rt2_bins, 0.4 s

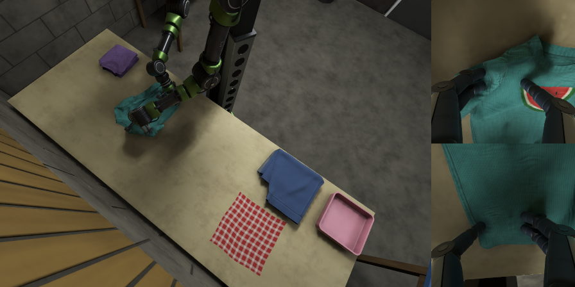R 282 76 19, 0 0 -100, 42 -91 0, 56, tips 0 -37 145, 12 36 147, -12 36 146. L 496 173 18, 0 0 -100, 43 -90 0, 56, tips 0 37 145, 12 -36 147, -12 -35 146. Base. Camera 436 755 1113, -23 -28 -93, -89 45 8

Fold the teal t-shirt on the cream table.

0 128 128 128 128 128 128 162 128 132 128 128 124 128 128 124 128 128 128 128 128 128 128 160 128 124 128 128 132 128 128 131 127 128 128 128
